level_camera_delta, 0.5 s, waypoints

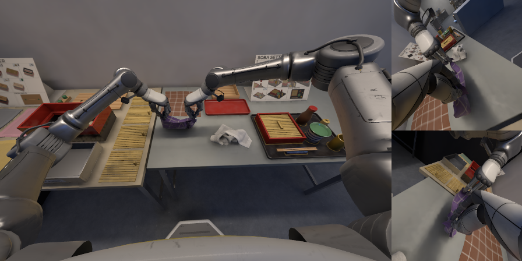R -10 486 504, 0 100 3, -100 0 -5, 0, tips 18 44 133, 24 59 135, 6 52 134, -11 52 132. L -169 483 497, 0 100 3, -100 0 -5, 0, tips 18 -47 133, 25 -62 136, 7 -60 135, -11 -55 131. Base. Head -3 50. Camera 1450, 0 77 64, 100 0 0

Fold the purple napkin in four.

R503428496500500500500t501510496i499493498m500499500r500501500 L501429495500500500500t501489496i498510496m500505498r500500500 B500500500 E500500
